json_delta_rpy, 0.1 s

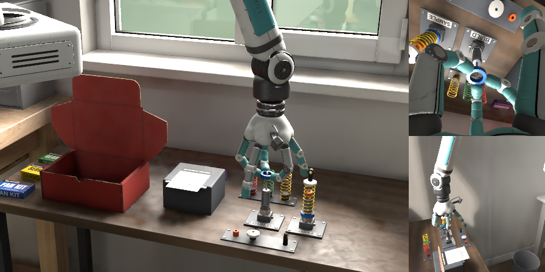R 591 -88 111, 0 0 -100, -4 100 0, 25, tips 0 -21 132, 90 -29 145, 12 16 132, -12 17 132, -89 -29 145. Base. Camera -226 -966 661, 55 75 -36, 81 -59 1

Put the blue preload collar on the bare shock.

{"arm": {"position": {"x": 0.3, "y": 0.3, "z": -9.5}, "grip": 0.07}}
